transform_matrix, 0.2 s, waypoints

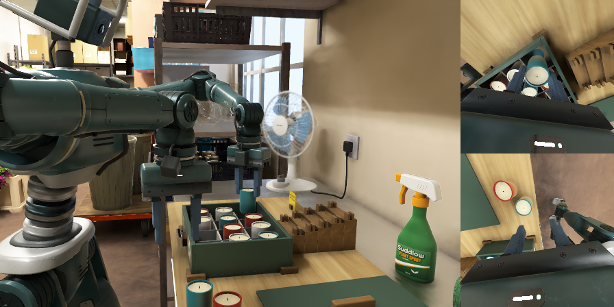R 324 -270 164, 0 0 -100, -95 -30 0, 50. L 452 137 133, 0 0 -100, 84 -54 0, 45. Base. Camera 430 -898 407, -3 99 -16, 100 3 1
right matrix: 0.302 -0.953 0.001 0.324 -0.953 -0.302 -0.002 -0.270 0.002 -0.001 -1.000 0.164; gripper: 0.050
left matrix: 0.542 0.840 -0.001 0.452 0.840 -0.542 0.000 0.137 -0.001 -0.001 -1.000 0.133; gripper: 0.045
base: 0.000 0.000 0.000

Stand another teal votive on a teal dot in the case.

right matrix: 0.303 -0.953 0.002 0.324 -0.953 -0.303 -0.002 -0.270 0.002 -0.001 -1.000 0.164
left matrix: 0.542 0.841 -0.001 0.452 0.841 -0.542 -0.001 0.137 -0.001 -0.001 -1.000 0.122; gripper: 0.039
